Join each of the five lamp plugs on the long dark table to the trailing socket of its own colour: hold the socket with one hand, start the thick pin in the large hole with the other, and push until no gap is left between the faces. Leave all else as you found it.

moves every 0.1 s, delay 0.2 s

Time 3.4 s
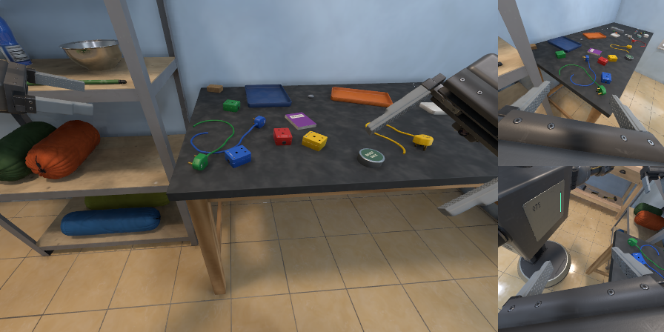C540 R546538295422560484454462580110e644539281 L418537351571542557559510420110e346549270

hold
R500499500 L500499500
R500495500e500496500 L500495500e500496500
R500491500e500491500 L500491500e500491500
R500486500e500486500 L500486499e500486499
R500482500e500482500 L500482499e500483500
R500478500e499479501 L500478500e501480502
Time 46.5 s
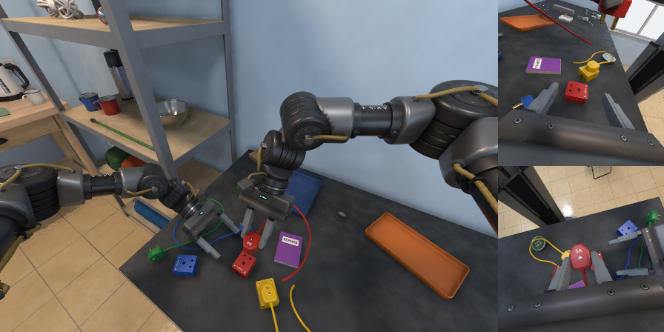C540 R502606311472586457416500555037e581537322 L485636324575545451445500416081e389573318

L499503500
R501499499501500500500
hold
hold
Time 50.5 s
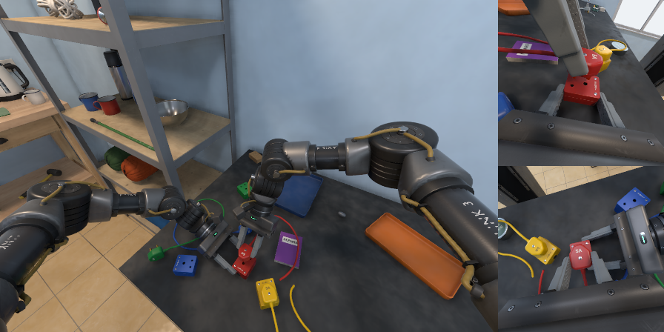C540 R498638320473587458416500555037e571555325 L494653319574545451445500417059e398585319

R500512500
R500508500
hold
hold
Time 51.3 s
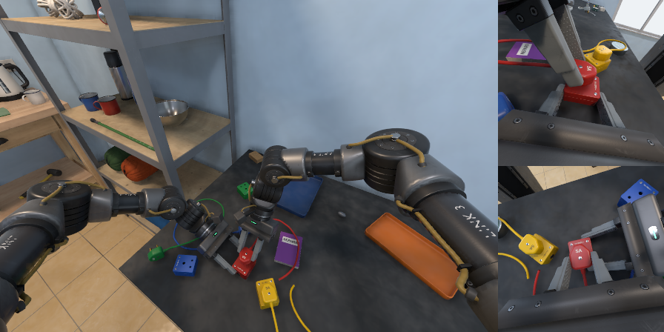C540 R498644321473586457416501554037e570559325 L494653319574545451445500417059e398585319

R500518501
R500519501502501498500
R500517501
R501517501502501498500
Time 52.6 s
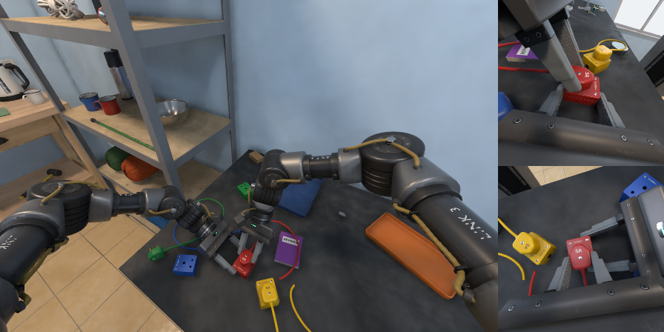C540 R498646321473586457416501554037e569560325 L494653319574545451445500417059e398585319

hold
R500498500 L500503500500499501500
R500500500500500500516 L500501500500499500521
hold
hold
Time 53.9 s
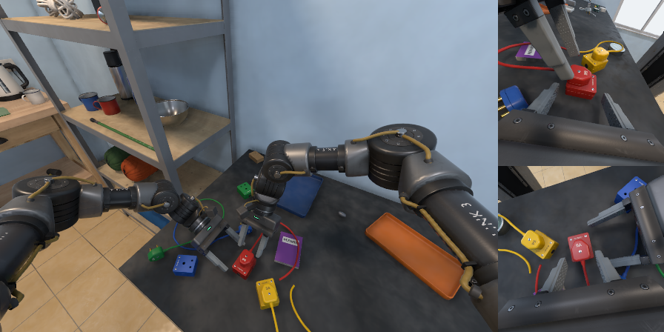C540 R501639324473587459418501557053e571556325 L488647322574547452446498416080e395581318

R535488518509543493500 L463483505480476533500
R537489518510547495500 L463487503479471536500
R538490518509549499500 L462491503480467537500
R538490518509550502500 L461495503482465536500
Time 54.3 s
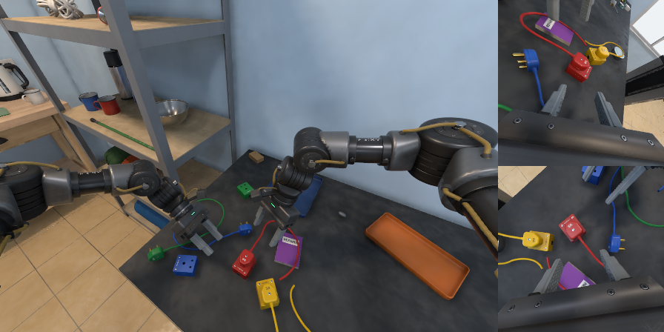C540 R513632332467593484454499589070e589551322 L474639326566563458477463410054e385570316

R538490518508550506500 L460498503484462534500
R538489518508549510500e545504475 L460499503486460533500e489482494
R538488518509548514500e544506473 L461499503488458531500e490482494
R539488518509546518500e541510471 L461499503491456530500e492484494
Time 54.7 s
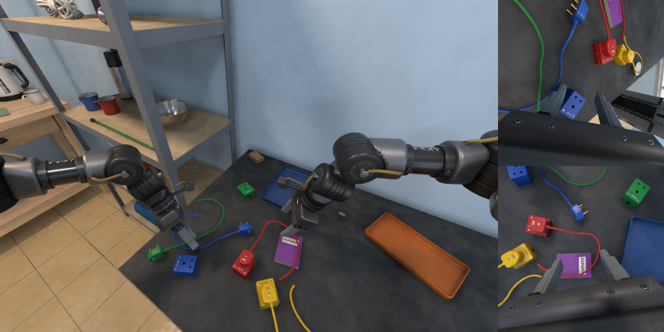C540 R528627339464591520522487597070e610553314 L458637327548582470544447427054e378561312

R537488517508543521500e540515469 L461501503494454528500e493487495
R535489516508539521500 L460503503497453526500e493489495
R526490512507528516500 L461505504500453524500e495485498
R516496506504517511500 L460511503502453522500e499484499
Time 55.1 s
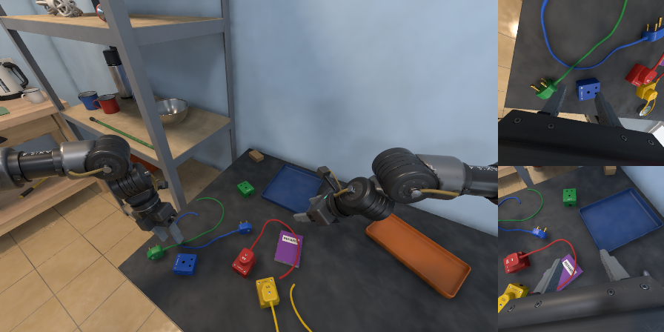C540 R544622346466577553578492563070e627556302 L441636329527595484593470477054e373555309

R506498503 L465510503504458518500e503483501
R502499501501502502500 L473507502505467513500
R500500500 L484504502504480508500
L493502500502491504500
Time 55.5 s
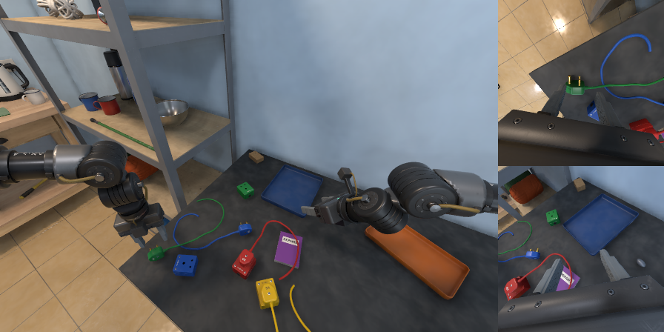C540 R550620349468570564590500544070e634560295 L427640330505600497593496536054e373549308

hold
hold
hold
L500509500500499500500
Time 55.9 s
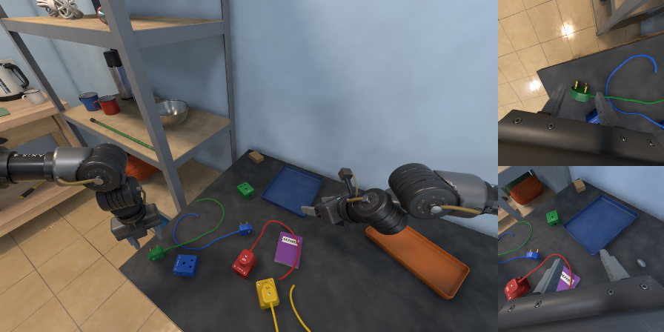C540 R550620349468570565590500544070e634561295 L424641330500600500588500548054e373548308

L499519500500498500500
L498527499500498500500
L498530499500498500500
L499525499
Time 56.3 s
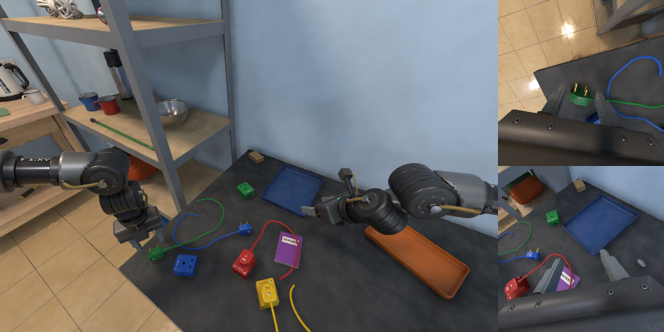C540 R550620349468570564590500544070e634561295 L424646330500600500587500549054e373551309

L500517500
L501508500
R500500500
hold
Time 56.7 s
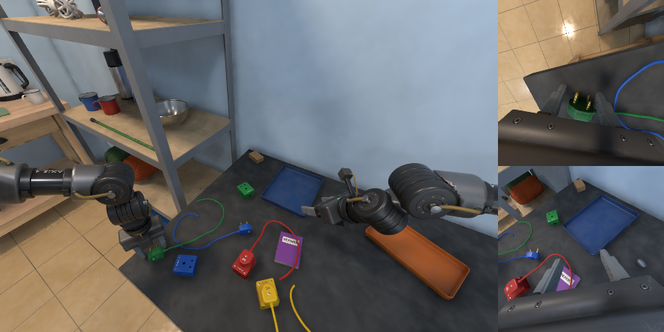C540 R550620348468570564590500544070e634561295 L423655330500600500586500551054e374557309

L500499500500500500460
L500499500500500500460
L500500500500500500460
L500500500500500500461
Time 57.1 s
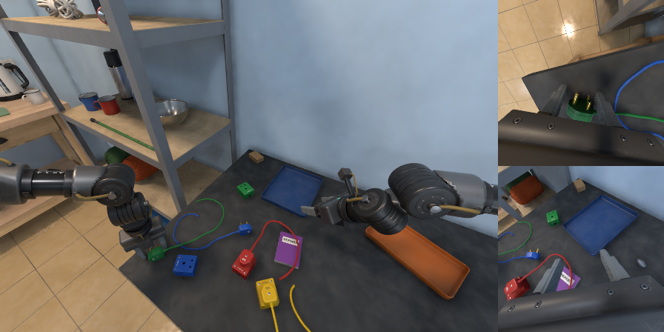C540 R550620349468570564590500544070e634561295 L423655330500600500586500551046e374558309

hold
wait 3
R495496501500500501494 L500492500
R488492502500500503500 L501481501
R478487504499499507500 L504464503501497498500e498474497
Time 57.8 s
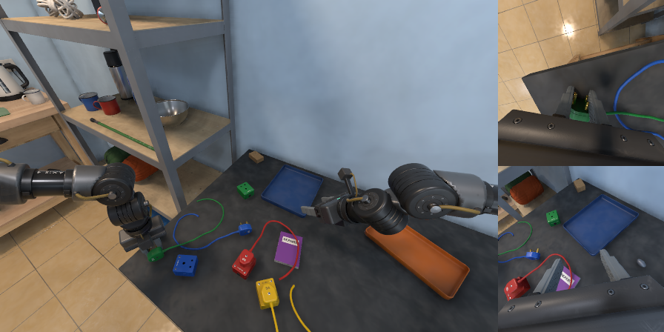C540 R550620349468570564590500544070e634561295 L423655330500600500586500551027e374558309

R471482506499499510500 L508450505502494497500e495468495
R468479507499499511500 L513440509503490495500e493464492
R466478507499499511500 L517437512504487493500e496458491
R466479507499498511500 L520436513504486492500e497457490
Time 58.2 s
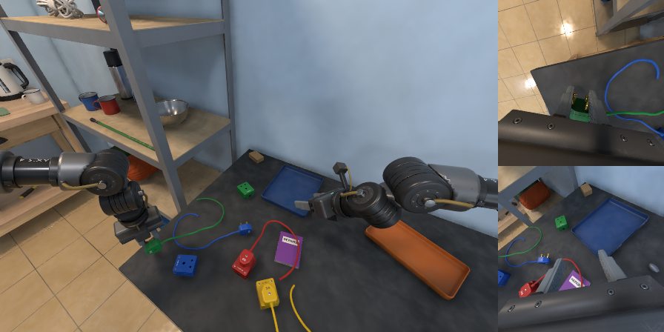C540 R542616350462567563589508545064e631559298 L425642331502600502584497554027e373549308

R466479507499498511500 L522439515504485490500e499465490
R466479506499498511500 L530448521505479485500
R466479507499499511500 L539461527505472480500
R465479507498498511500 L549474534504466474500
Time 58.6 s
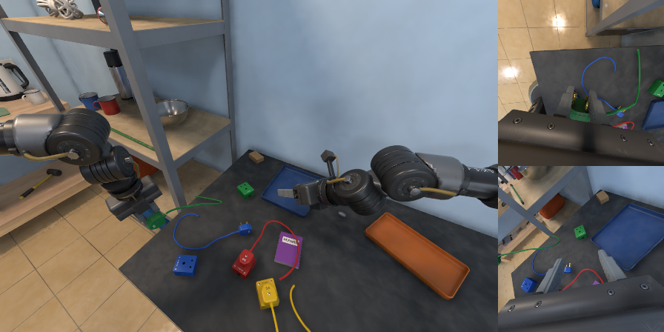C540 R528607353451562562586522546064e625559303 L433617336512599509571485569027e371534304

R465479507498498511500 L556482539503463469500
R467478507498498511500 L559486541501462465500
R467478506498498511500 L559486541499463462500
R466478506497497511500e483498511 L555485538497468462500
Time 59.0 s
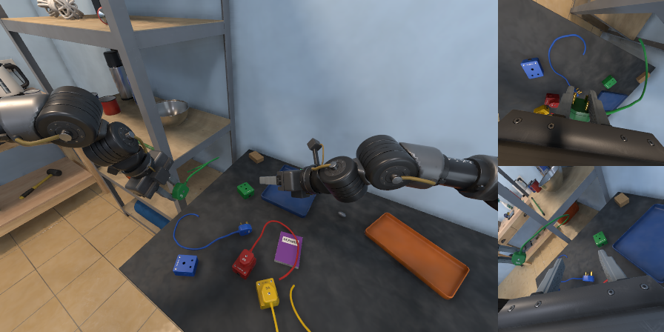C540 R514599356441555559580536547064e619559308 L451605349536590525526464590027e372535305

R466479506497497510500 L548486534495473464500
R468479507498498510500 L533490524496481473500
R471480506498498509500 L519495514498489484500
R479485503498498507500 L508498506500496493500
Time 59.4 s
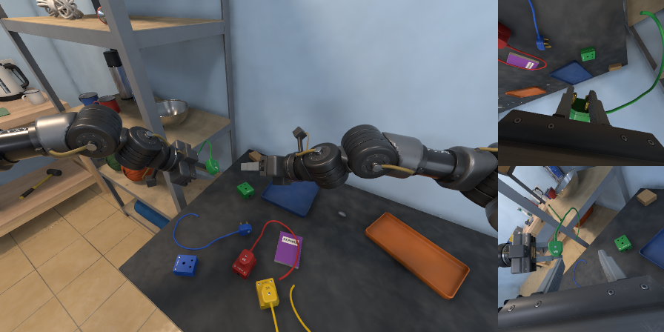C540 R500590359431548555572549549064e611558313 L474599364560567544466472590027e375548310

R487490501499499505500
hold
R498499500 L500500500500500500500
hold
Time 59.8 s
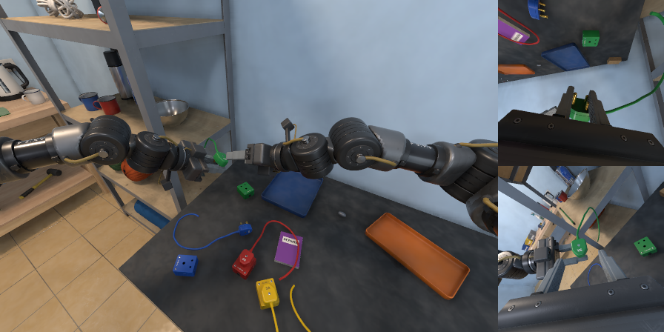C540 R491584361425542552566558549064e606559316 L479597368565558548454479586027e376552311

R500500500
hold
hold
hold
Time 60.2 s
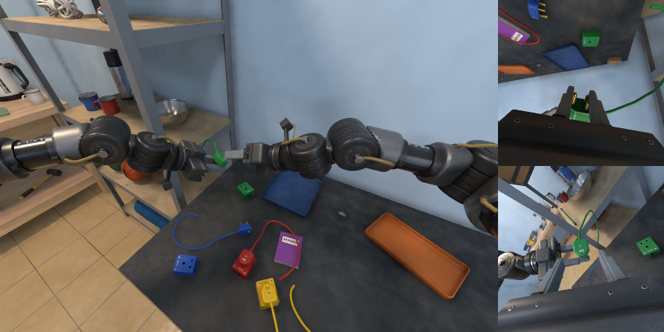C540 R491583361425541552565558549064e606559316 L479597368565558548454480587027e376553311

hold
R496502503
R490505507
R483509511
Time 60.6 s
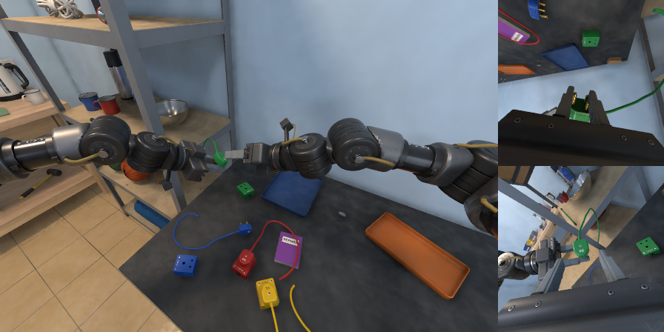C540 R491583361425541552565558549064e606560316 L479597368565558548454479587027e376553311

R479512514
R480512514
R483509512499500501500
R488506508
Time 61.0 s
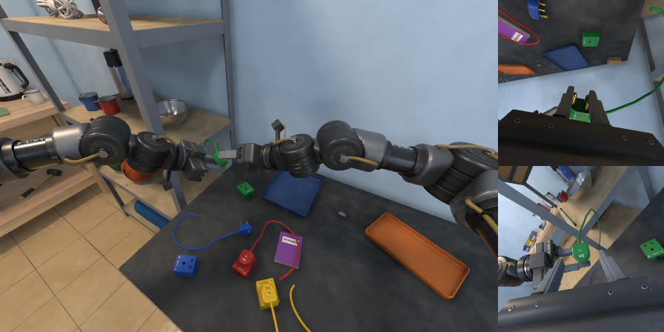C540 R485587365425541552565558549064e600562318 L479597368565558548454479586027e376553311

R492504505
R496502503
hold
hold
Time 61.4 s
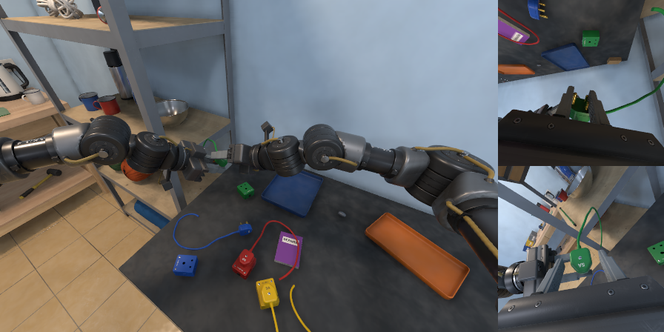C540 R480590369425541551565559548064e594565320 L479597368565558548454479587027e376553311

R500500499501500500460
R500500499501500500460
R500500500500500500460
R500499500500500500460
